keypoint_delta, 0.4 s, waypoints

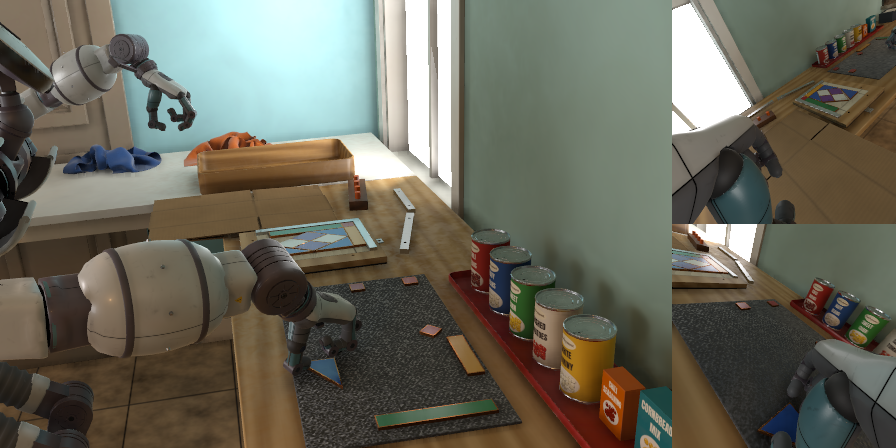R -59 627 1025, -10 98 15, 79 -1 61, 30, tips 24 24 133, 25 93 135, 9 54 93. L -467 419 1894, -3 98 -17, -99 0 17, 19, tips 25 -31 133, 25 -86 135, 9 -54 93. Camera 641, -2 35 94, 100 6 0

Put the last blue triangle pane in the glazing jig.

R500506500500499499500500500t500500500i499500501m500500500 L500500500504500500495500501m499500499
